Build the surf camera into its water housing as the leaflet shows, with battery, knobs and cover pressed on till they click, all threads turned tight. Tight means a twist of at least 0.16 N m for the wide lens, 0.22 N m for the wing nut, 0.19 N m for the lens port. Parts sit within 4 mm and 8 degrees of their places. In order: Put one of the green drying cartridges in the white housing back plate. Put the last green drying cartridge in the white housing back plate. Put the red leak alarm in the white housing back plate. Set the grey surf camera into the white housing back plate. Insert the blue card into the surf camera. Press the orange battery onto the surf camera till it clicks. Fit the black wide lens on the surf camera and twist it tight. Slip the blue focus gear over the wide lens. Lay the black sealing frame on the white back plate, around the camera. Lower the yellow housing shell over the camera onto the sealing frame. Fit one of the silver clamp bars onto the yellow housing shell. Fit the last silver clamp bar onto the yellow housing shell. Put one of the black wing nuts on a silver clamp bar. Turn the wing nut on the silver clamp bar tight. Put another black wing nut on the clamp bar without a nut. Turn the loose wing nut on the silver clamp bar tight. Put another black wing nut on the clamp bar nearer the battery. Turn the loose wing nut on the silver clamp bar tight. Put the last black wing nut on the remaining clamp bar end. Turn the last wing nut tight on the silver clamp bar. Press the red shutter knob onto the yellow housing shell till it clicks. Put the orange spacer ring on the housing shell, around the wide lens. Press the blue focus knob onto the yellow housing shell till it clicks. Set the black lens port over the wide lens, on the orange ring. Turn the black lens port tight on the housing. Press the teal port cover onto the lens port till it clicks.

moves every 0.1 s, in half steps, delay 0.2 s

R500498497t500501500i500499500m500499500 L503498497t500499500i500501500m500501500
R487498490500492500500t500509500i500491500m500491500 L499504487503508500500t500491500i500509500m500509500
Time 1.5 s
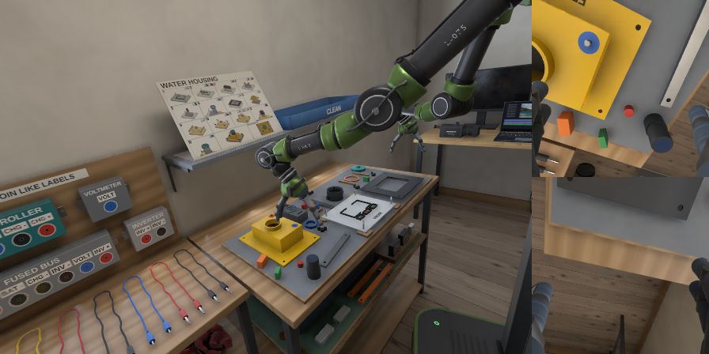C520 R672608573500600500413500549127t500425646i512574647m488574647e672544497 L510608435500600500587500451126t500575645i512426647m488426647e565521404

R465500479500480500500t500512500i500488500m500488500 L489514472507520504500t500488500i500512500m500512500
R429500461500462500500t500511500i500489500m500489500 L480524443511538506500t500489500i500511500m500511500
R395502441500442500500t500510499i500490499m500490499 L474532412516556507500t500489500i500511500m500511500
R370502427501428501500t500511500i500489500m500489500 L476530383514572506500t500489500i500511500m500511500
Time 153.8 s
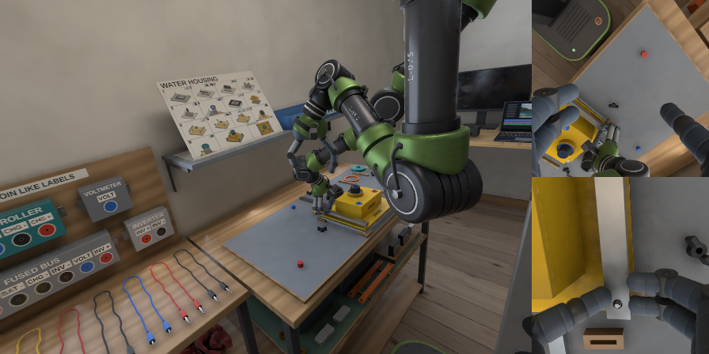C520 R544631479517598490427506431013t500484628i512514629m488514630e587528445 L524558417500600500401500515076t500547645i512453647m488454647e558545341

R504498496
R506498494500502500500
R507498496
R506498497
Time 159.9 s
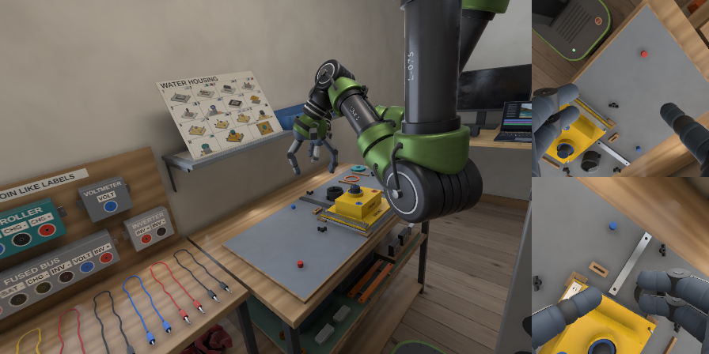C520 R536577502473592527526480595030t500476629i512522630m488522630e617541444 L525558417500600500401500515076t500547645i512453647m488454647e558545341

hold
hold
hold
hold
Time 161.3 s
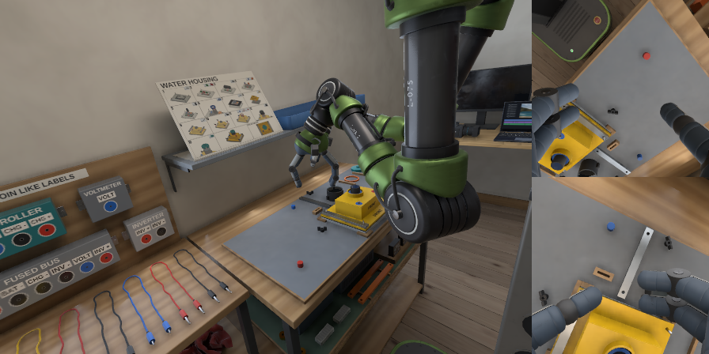C520 R536587502472592527534483593030t500476629i512522630m488522630e618553444 L525571417500600500401500515076t500547645i512453647m488454647e558558340

R501554499e497556503 L501554499e500556503
R501554499e499556501 L501556499e500556503
R501552499e499556501 L501554499e500556503
R501554499e499556501 L501554499e500556503
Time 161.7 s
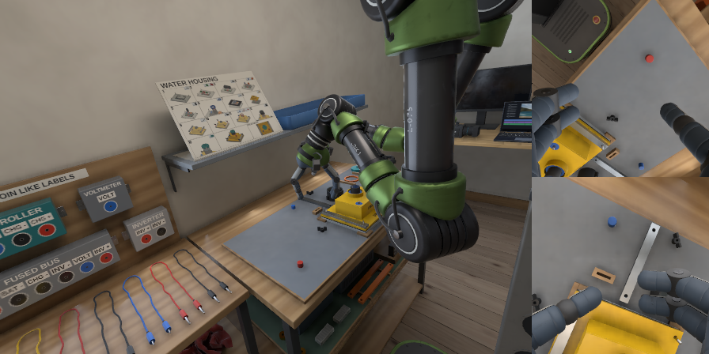C520 R536596502472592527534483593030t500476629i512522630m488522630e618563444 L525580417500600500401500515076t500547645i512453647m488454647e558567340

R501554499e499556501 L501554499e499556501
R501556499e499556501 L501556499e500556500
R501556499e499556501 L501556499e500556500
R501554499e499556501 L500554497e499556501
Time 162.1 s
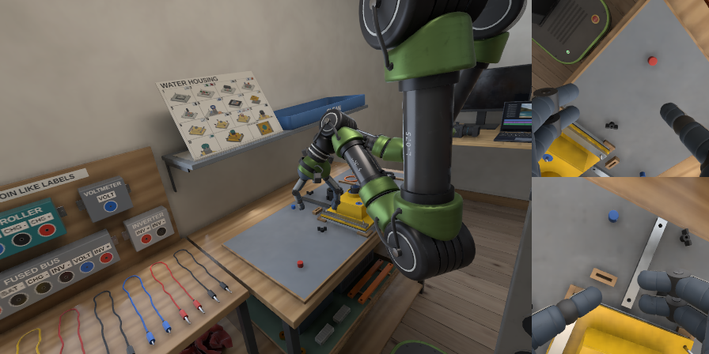C520 R536605502472592527534483593030t500476629i512522630m488522630e618572444 L525589417500600500401500515076t500547645i512453647m488454647e558576340

R501554499e499556501 L500554497e500556503
R501552499e499556501 L501554499e500556503
R501552499e499556501 L501554499e500556503
R501554499e499556501 L501554499e500556503
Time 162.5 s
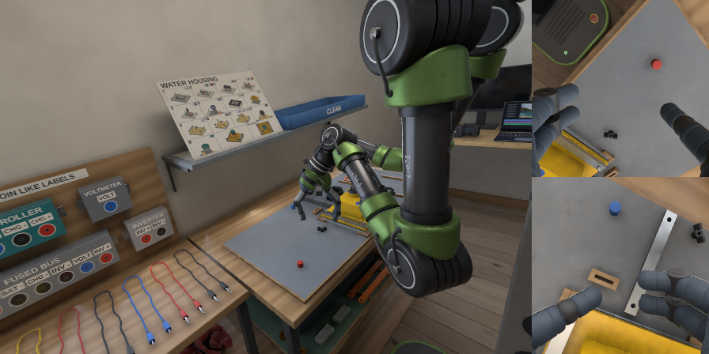C520 R537614502472592527534483593030t500476629i512522630m488522630e618581444 L524598417500600500401500515076t500547645i512453647m488454647e558585340

R501552499e497556503 L501552499e499556504
R501544499e496554504 L501544499e497558508
R501530499e496542504 L501530499e497546508
L501516499
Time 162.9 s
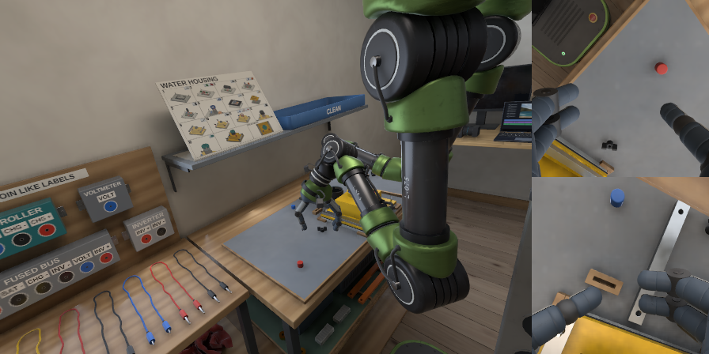C520 R537623502472592527534483593030t500476629i512522630m488522630e618590444 L525607417500600500401500515076t500547645i512453647m488454647e558594340

hold
hold
hold
R494506517493510496500t500498500i500503500m500503500
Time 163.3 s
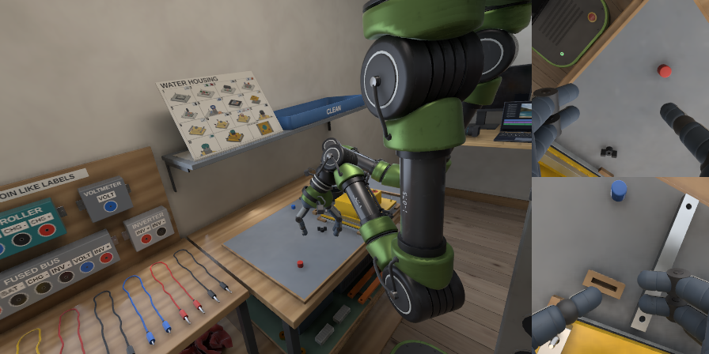C520 R537626502472592527534483593030t500476629i512522630m488522630e617593444 L525610417500600500401500515076t500547645i512453647m488454647e558597341

R486510542484520490500
R472516579475536483500i500502500
R463522608466548480500
R461526622460556480500
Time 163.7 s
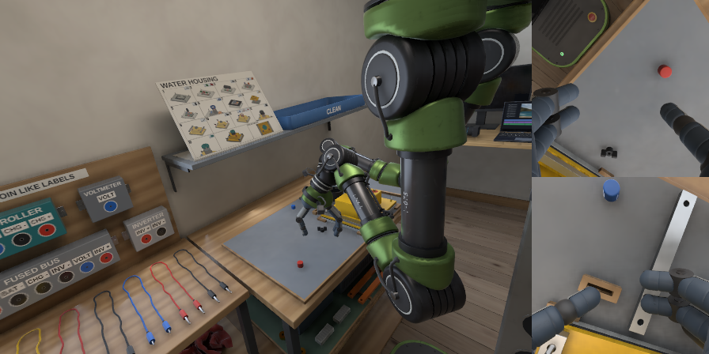C520 R535627508478595523541488590034t500474629i512525631m488525630e613590450 L525610417500600500401500515076t500547645i512453647m488454647e558597341

R461524622459556482500
R468520609462550485500
R473514589469542489500
R485510558479530493500
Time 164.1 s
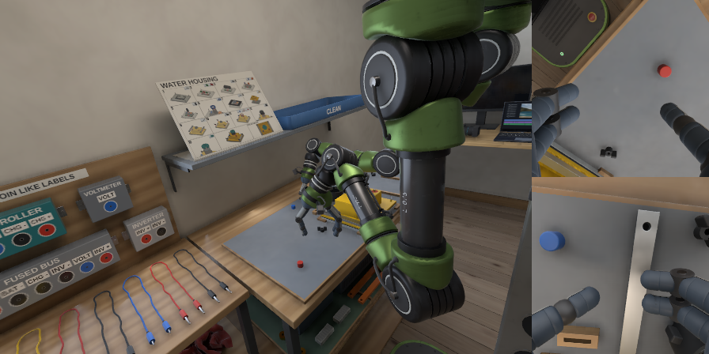C520 R528632527493600505565500576034t500474629i512525631m488525630e599575471 L524610417500600500401500515076t500547645i512453647m488454647e558597341

R493504530
hold
hold
hold
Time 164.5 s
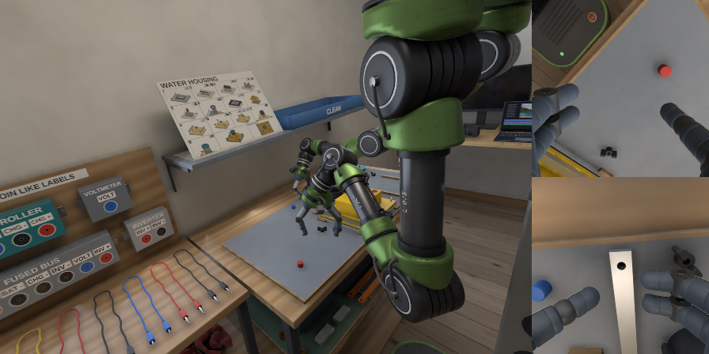C520 R526634534497600496575505566035t500474629i512525631m488525630e594563481 L525610417500600500401500515076t500547645i512453647m488454647e558597341

hold
R500516497501500501500
R500532497
R501542496501500501500
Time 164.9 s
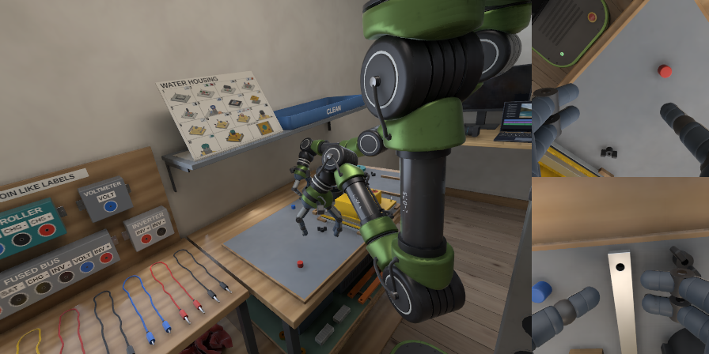C520 R526634534497600496575505566035t500474629i512525631m488525630e594563481 L525610417500600500401500515076t500547645i512453647m488454647e558597341

R501540496
R501526496
hold
R501502499
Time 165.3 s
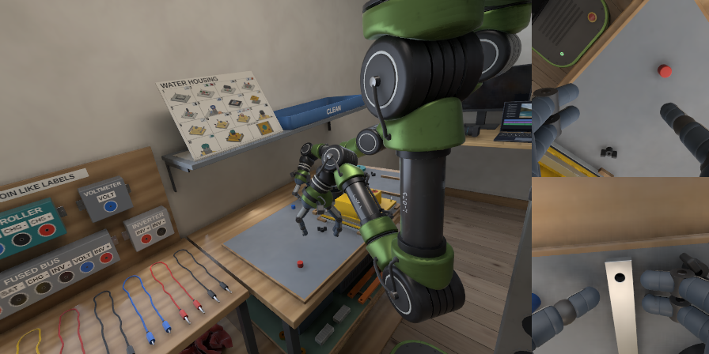C520 R526641534496600497575505566035t500474629i512525631m488525630e593562482 L525610417500600500401500515076t500547645i512453647m488454647e558597341

hold
hold
hold
hold
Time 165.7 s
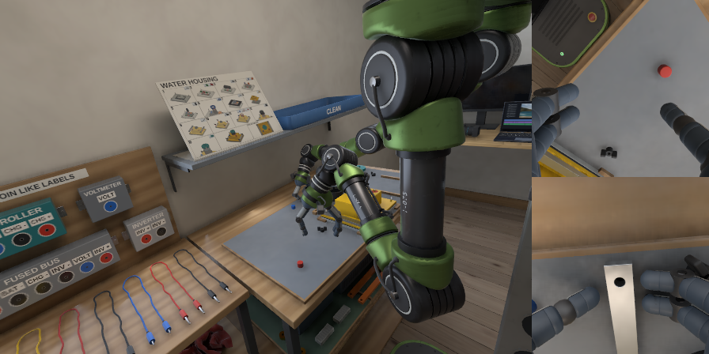C520 R526641534496600497575505566034t500474629i512525631m488525630e593561482 L525610417500600500401500515076t500547645i512453647m488454647e558597341

Rt500505500i500495500m500496500
hold
Ri500495500m500496500
Rt500505500i500495500m500496500
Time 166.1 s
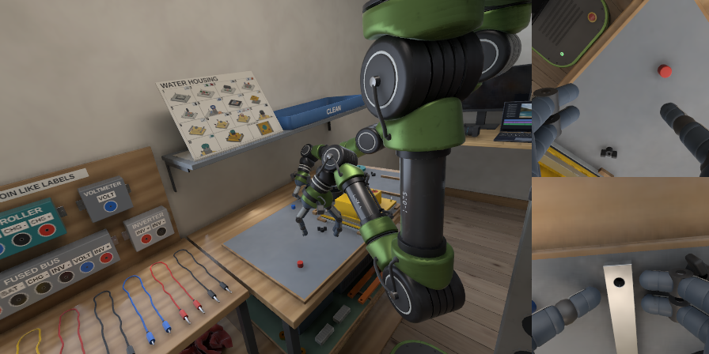C520 R526641534496600497575505566028t500477629i512522630m488523630e593561482 L525610417500600500401500515076t500547645i512453647m488454647e558597341

Rt500505500i500495500m500496500
Ri500495500m500496500
Rt500499500i500501500m500496500
Ri500501500m500498501
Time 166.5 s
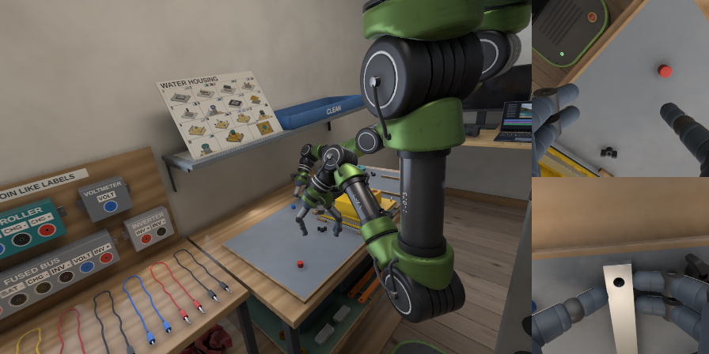C520 R526641534496600497575505566020t500481630i512517631m488518630e593561482 L525610417500600500401500515076t500547645i512453647m488454647e558597341

R501500496t500509495i500493497m500495498
R501502496t500518489i500487493m500490494
Rt500522485i500483491m500485491
R501500499
Rt500518488i500483491
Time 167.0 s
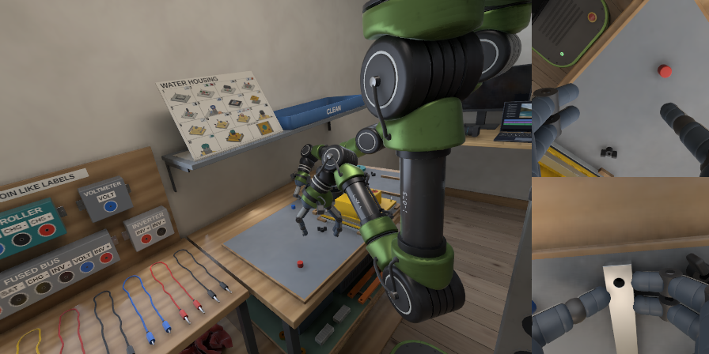C520 R526641534496600497575505566016t500484627i512517630m488517630e593561482 L525610417500600500401500515076t500547645i512453647m488454647e558597341

hold
Rm500484491
R503502497
hold
R503500497
hold
Rt500517490
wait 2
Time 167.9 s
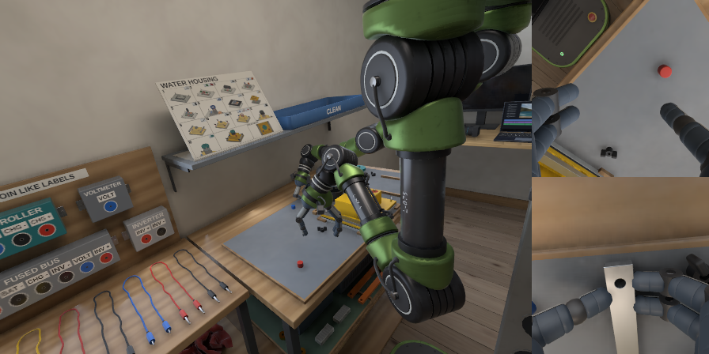C520 R526641534496600497575505566016t500484627i512517630m488517630e592561482 L525610417500600500401500515076t500547645i512453647m488454647e558597341

R503480497
R503462497500500497500
R501440499496500493500
R501430496491498486500
R513434484490498484500
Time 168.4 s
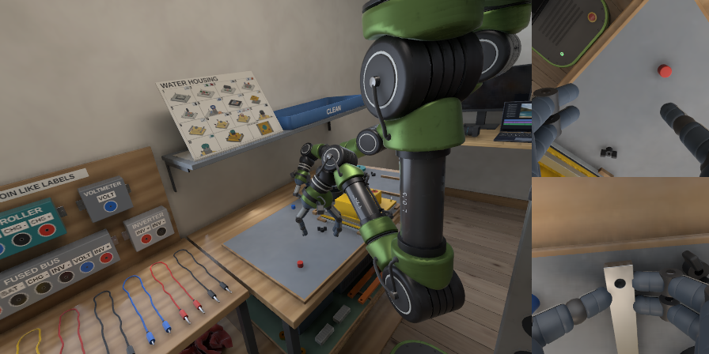C520 R526637534497600497575504566016t500484627i512517630m488517630e593563481 L525610417500600500401500515076t500547645i512453647m488454647e558597341

R527444473491498486500
R548460472
R565470483
R576480511
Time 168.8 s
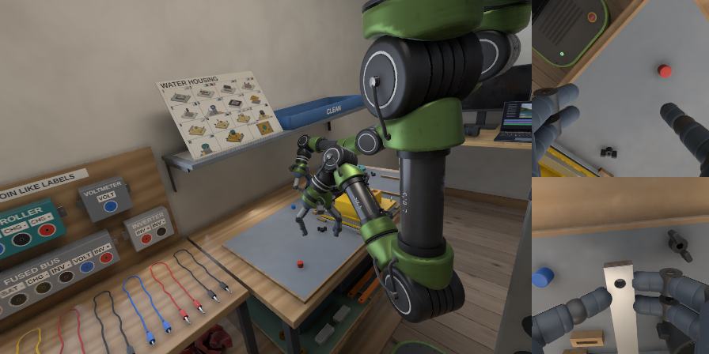C520 R529628531505600492575502567016t500484627i512517630m488517630e594564479 L524610417500600500401500515076t500547645i512453647m488454647e558597341

R582488539t500517491i500482490m500484490
R584494561
R585498571
R585498573
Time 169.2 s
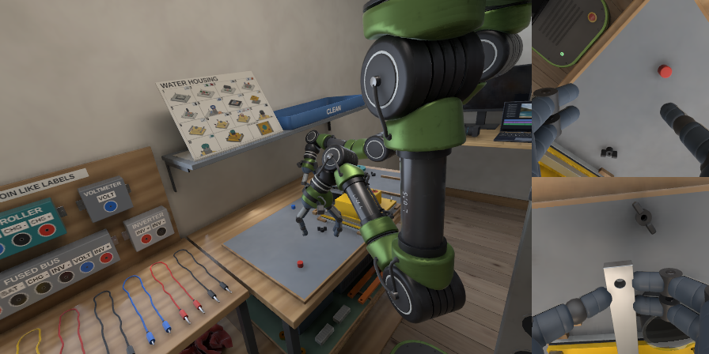C520 R542626535505600492575502567016t500484627i512517630m488517630e600568480 L525610417500600500401500515076t500547645i512453647m488454647e558597341

R586496569
R581494547
R575494521501500501500
R562496491503500503500
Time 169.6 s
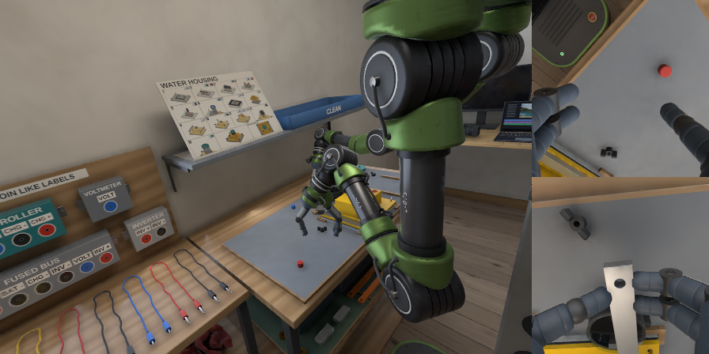C520 R555626547505600492575502567016t500484628i512517630m488517630e605565486 L525610417500600500401500515076t500547645i512453647m488454647e558597341

R549494473
R531494472m500483489
hold
hold
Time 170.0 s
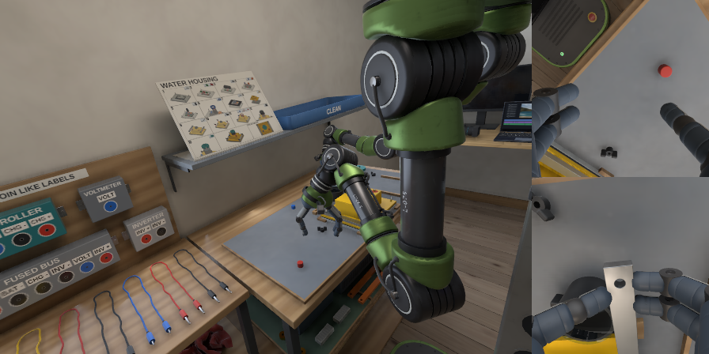C520 R564625545503600493575502567016t500484628i512517630m488517630e611572482 L525610417500600500401500515076t500547645i512453647m488454647e558597341

hold
hold
hold
R501498499 L500498497
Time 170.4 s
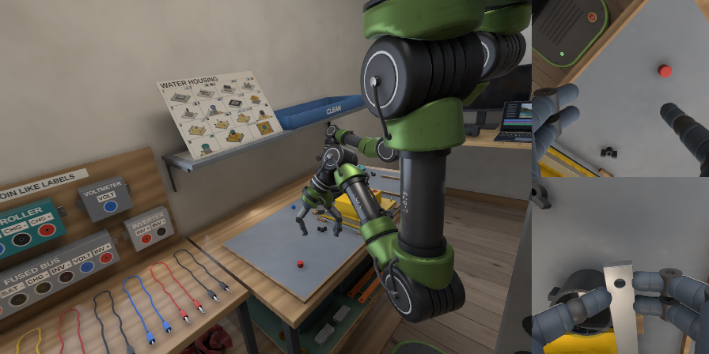C520 R564625544504600493575502567016t500484628i512517630m488517630e612573481 L525610417500600500401500515076t500547645i512453647m488454647e558597341

Re499492501 L500492497e500494503
Rt500516491m500483488e499486501 L500486497e500486503
Re499474501 L501476499e500476503
Re499468501 L501470499e500468500
R500500497e499460501 L501462499e500460500
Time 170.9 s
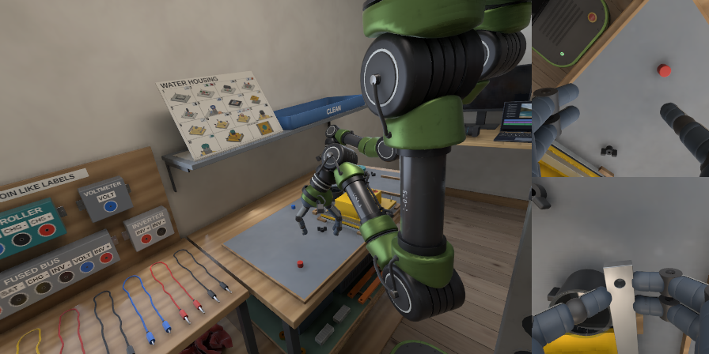C520 R564625545504600493575502567016t500484628i512517630m488517630e612571481 L525608417500600500401500515076t500547645i512453647m488454647e558596341

Re499452501 L500456497e500456500
Re497446503 L500450497e500452500
Re497442506 L500446497e500448503
Re496438507 L500444497e500446503
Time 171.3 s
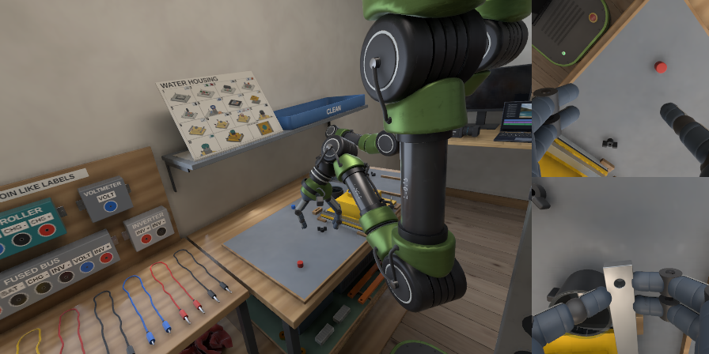C520 R564626544504600493575502567016t500484628i512517630m488517630e612564482 L525602417500600500401500515076t500547645i512453647m488454647e558589341

Re494436508 L500444497e500446503
Re493434510 L500446497e500446503
Re493432513 L500448497e500446500
R501496499e494432514 L501452499e500448500
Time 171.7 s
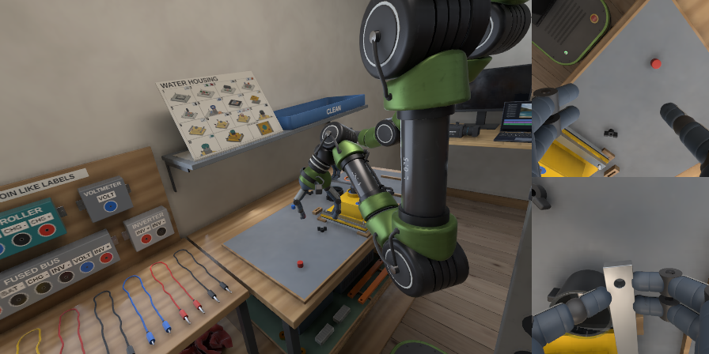C520 R564626544504600493575502567016t500484628i512517630m488517630e611555483 L525593417500600500401500515076t500547645i512453647m488454647e558580341

Re493436516 L501456499e500454500
R500494497e494446514 L501464499e500462500
Re494458511 L500472497e500472500
Rt500516492i500482489m500483488e494468508 L500480497e500482500
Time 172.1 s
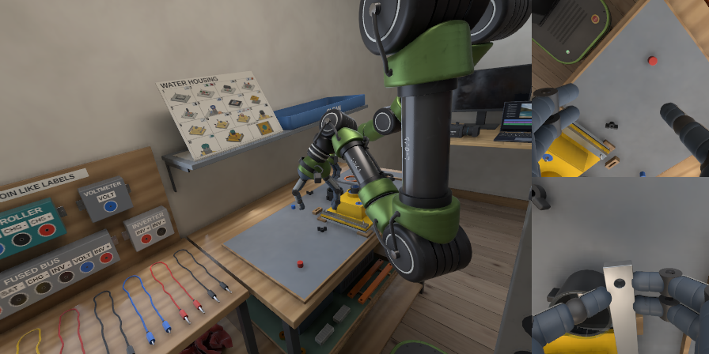C520 R564625545504600493575502567016t500484628i512517630m488517630e610545485 L525586417500600500401500515076t500547645i512453647m488454647e558573341

Le500488503
hold
hold
hold
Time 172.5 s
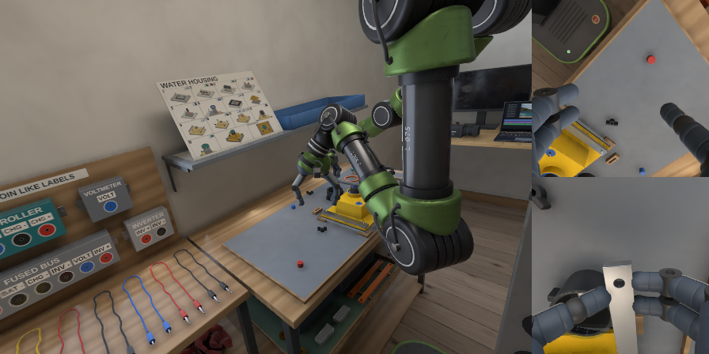C520 R564625545504600493575502567016t500484628i512516630m488517630e610541486 L525583417500600500401500515076t500547645i512453647m488454647e558570341

R504496493
R518496479503500500500
R537496457
R559496429504500499500
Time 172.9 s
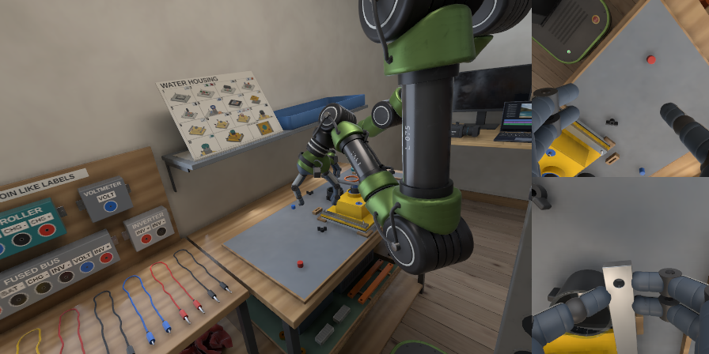C520 R565625544504600493575502567016t500483628i512516630m488517630e610542485 L525583417500600500401500515076t500547645i512453647m488454647e558570341

R576496409504500499500
R587496395504500499500
R587496395504500499500
R578502408
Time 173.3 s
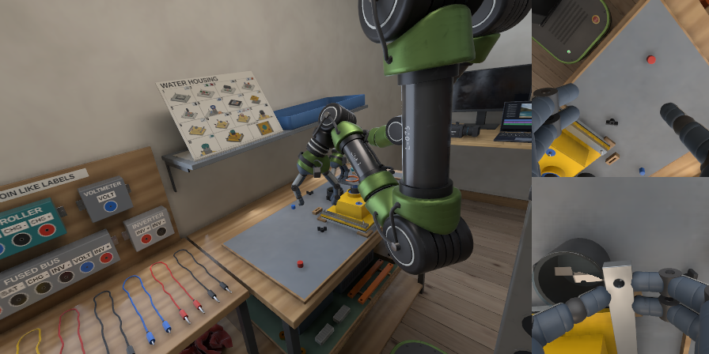C520 R576625532504600496575500567016t500483629i512516630m488517630e620558467 L525583417500600500401500515076t500547645i512453647m488454647e558570341

R561506428501500499500
R538508453501500499500
hold
hold
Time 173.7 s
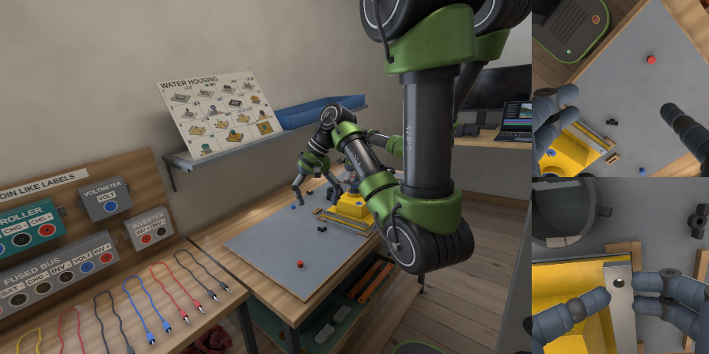C520 R586626519504600498575499567016t500483629i512516630m488517629e628566452 L525583417500600500401500515076t500547645i512453647m488454647e558570341

hold
hold
hold
R501500499497500500500
R501502499
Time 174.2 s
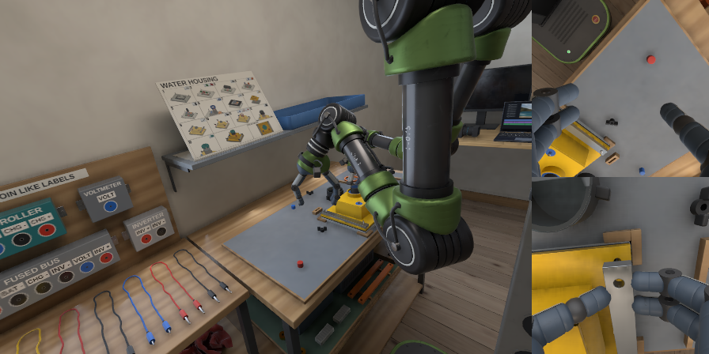C520 R587627518504600498575498567016t500483629i512516630m488517629e628566450 L525583417500600500401500515076t500547645i512453647m488454647e558570341

R501506499494502500500
R499506499
R499508499
R500510497
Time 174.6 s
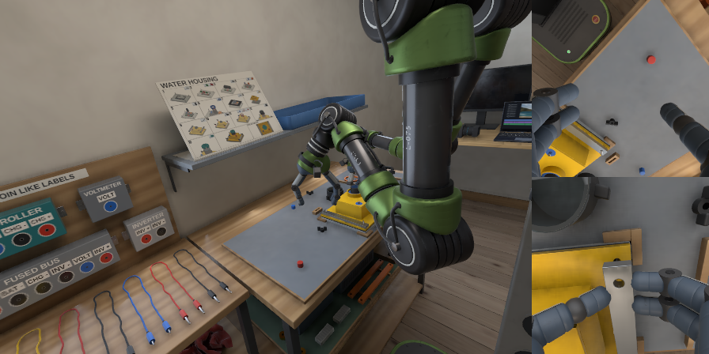C520 R587628518504600496575500566016t500483629i512516630m488517629e628566451 L525583417500600500401500515076t500547645i512453647m488454647e558570341

R500510497
R500512497
R500512497
R501512499
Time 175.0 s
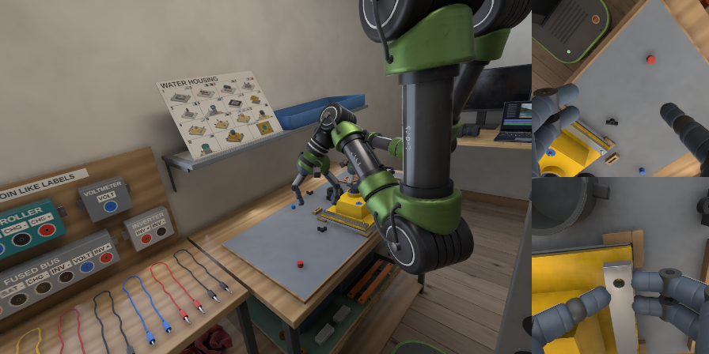C520 R587630518504600495575500566016t500483629i512516630m488517629e628566452 L525583417500600500401500515076t500547645i512453647m488454647e558570341

R501510499
R501510499
R500510497
R500512497
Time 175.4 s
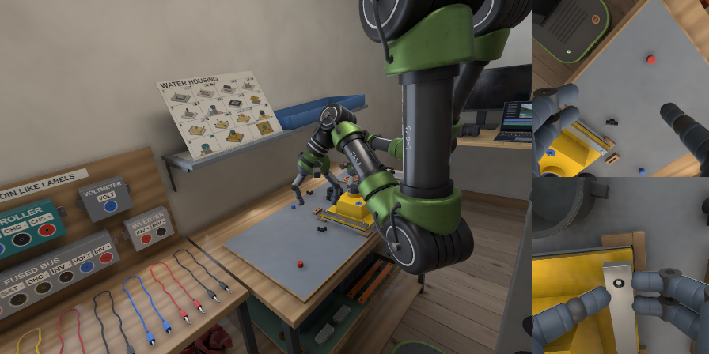C520 R587632518504600495575500566016t500483629i512516630m488517629e628566452 L525583417500600500401500515076t500547645i512453647m488454647e558570341

R500510497
R500508500
R500506500
R500504500
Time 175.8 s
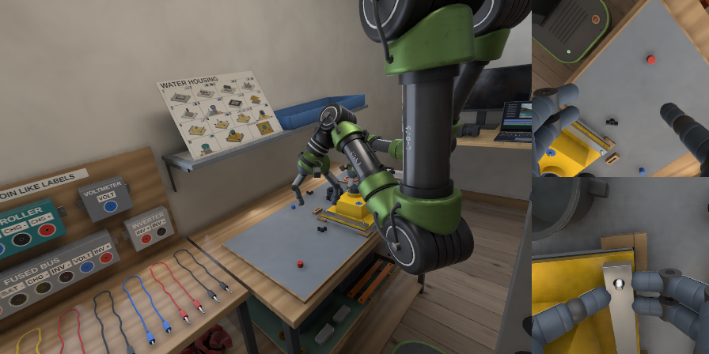C520 R587634518504600495575500566016t500483629i512516630m488517629e628565452 L525583417500600500401500515076t500547645i512453647m488454647e558570341

R501502499
hold
hold
R500498497
hold
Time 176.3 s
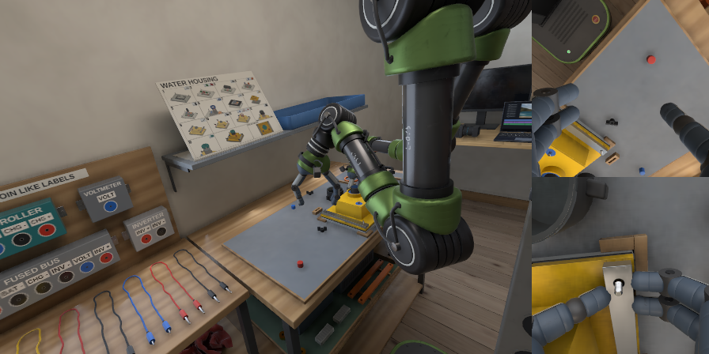C520 R587635518504600495575500566016t500483629i512516630m488517629e628565453 L525583417500600500401500515076t500547645i512453647m488454647e558570341

hold
R499498496
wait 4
Rt500509496i500491495m500491494 L504516513500502500500t500497500i500501500m500502500
Rt500501500i500499500m500499500 L507536533t500489500i500507500m500508500
Rt500498500i500501500m500501500 L513564561499506499500t500496500i500502500m500503500
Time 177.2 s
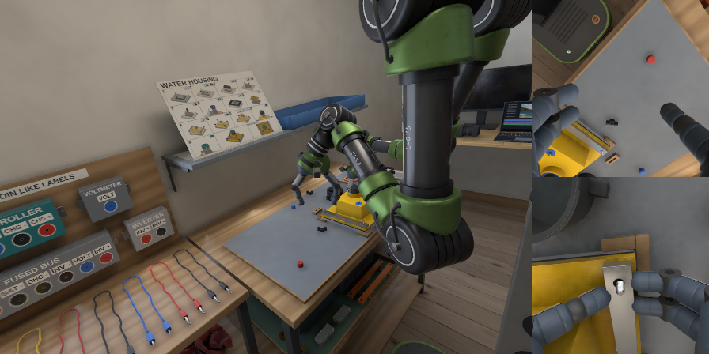C520 R587635518504600495575500566016t500483629i512516630m488517629e628565452 L525583417500600500401500515076t500547645i512453647m488454647e558570341

R501494499t500497500i500503500m500503500 L516586583500506497500t500502500i500501500m500501500
R501478499t500497499i500503499m500503499 L519604600500508497500m500498500
R507460501500504500500t500495500i500505500m500504500 L521612609501508499500
R527448516501522501500i500504500 L521616612501510499500t500501500
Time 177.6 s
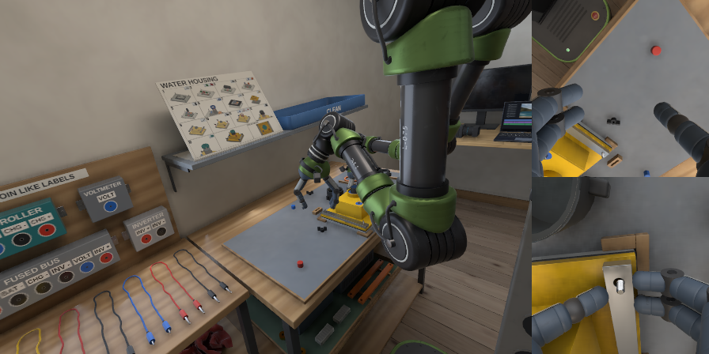C520 R587634518504600495575500566022t500480629i512519630m488519630e628565452 L526594427501600499402501517069t500543645i512456647m488458647e556571347

R554444534503544503500 L523616610501510499500
R584448552503568503500 L523614610500510497500
R603454566506586503500 L521610606500508497500
R613460573506594503500 L519592589501508499500
